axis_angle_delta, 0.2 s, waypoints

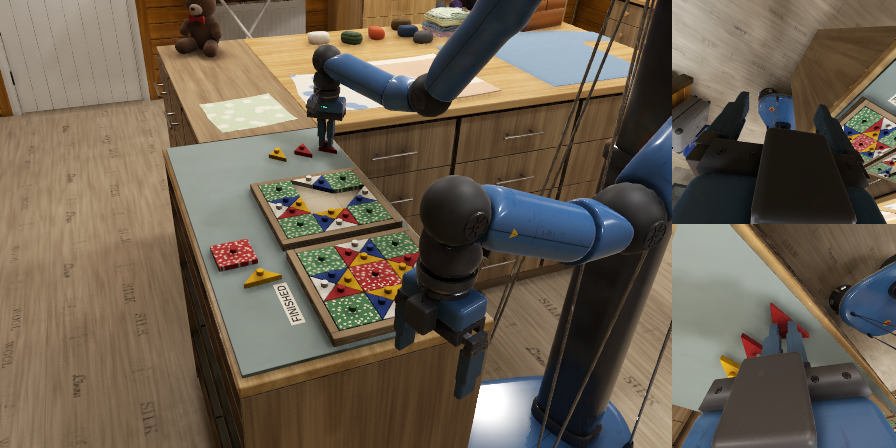R 155 -724 914, 0 -1 -100, -62 78 -1, 12. L 632 118 1052, 0 0 -100, 0 -100 0, 94. Base. Camera 1080 471 1610, -53 -66 -54, -78 62 2

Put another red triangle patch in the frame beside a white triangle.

right position: 0.0 0.0 0.9; rotation: 0.74 0.20 0.65 0.8; gripper: 0.0
left position: 0.0 0.0 0.0
base: 0.0 -0.1 0.0
